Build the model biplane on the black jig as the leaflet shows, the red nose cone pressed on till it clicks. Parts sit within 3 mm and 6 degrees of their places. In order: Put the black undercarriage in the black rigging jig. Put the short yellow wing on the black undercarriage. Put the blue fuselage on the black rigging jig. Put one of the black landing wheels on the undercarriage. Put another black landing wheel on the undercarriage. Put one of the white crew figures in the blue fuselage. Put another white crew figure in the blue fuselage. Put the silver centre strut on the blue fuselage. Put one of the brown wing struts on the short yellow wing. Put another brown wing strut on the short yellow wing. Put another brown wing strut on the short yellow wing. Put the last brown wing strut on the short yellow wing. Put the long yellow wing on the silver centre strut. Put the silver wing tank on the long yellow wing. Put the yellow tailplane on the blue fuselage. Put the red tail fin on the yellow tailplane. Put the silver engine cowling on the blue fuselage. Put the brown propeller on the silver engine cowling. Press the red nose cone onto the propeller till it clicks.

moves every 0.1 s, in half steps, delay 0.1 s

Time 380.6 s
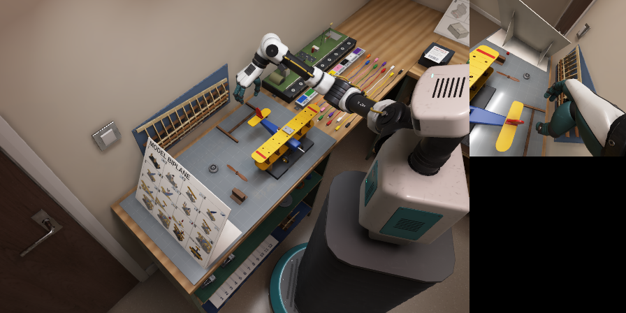C555 R500743490497600497415496448056t515511624i524582626m506582626r490541566l478539559e583723464

B513548476
B515556472
B517561469
B518564467
B519566466
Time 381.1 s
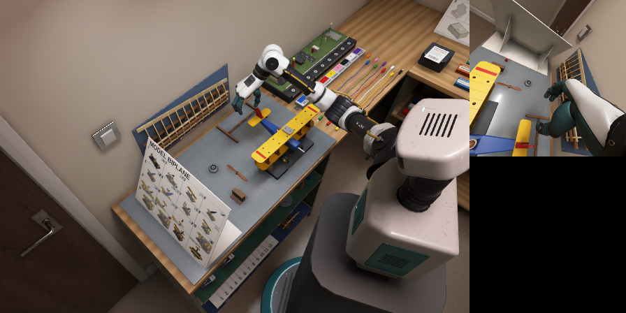C555 R499743473497600499410497456056t515511624i524582626m506582626r490541566l478539559e580723439

B519565467
B518563468
B517559470
R500496498 B515552473
B512544477
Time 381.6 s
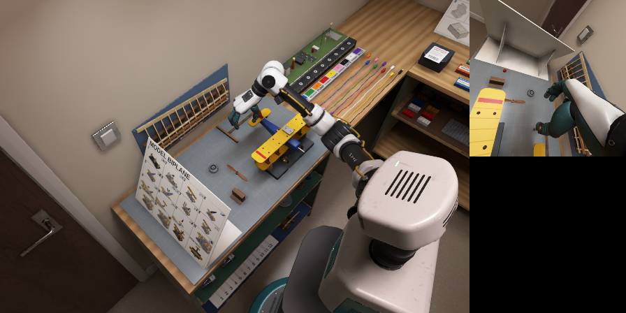C555 R495743454497600499406497467056t515511624i524582626m506582626r490541566l478539559e572723412

B509534482
B506523488
B503511494
hold
hold
